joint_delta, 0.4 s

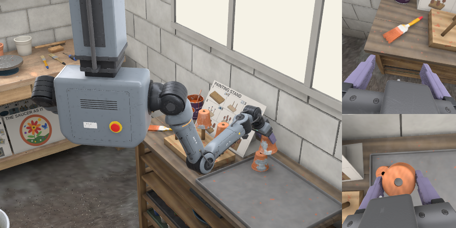R joints 8 15 36 93 -3 -74 9, 475 -643 1079, 39 -42 -82, -68 -73 5, 65. L joints 38 -7 31 44 -41 -52 -36, 710 133 1019, 50 -58 -65, -76 -65 -1, 94. Torso joints 725. Base. Camera -1544 -476 2300, 87 13 -48, 14 -99 -1

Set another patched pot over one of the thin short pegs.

R505507411610515414516490
